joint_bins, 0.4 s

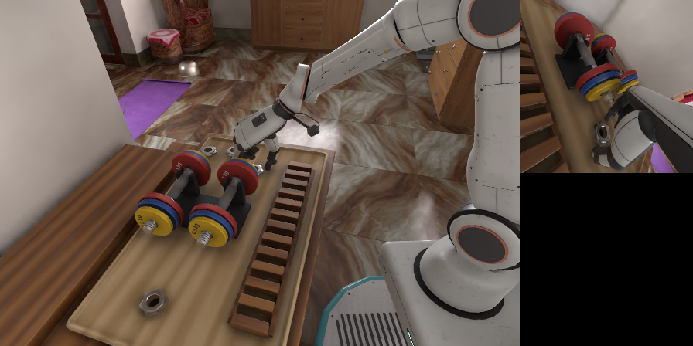R joints 52 14 114 43 46 -121, 496 -358 31, 8 -15 -98, 97 24 4, 42, tips 22 23 177, 22 110 178, 9 62 105, -14 58 94, -30 55 85. Torso joints 362. Base. Camera 463 332 596, 2 -76 -65, -100 1 -4

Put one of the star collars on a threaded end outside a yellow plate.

128 128 128 128 128 128 74 128 131 128 128 125 128 128 128 128 128 128 128 128 128 128 128 128 128 128
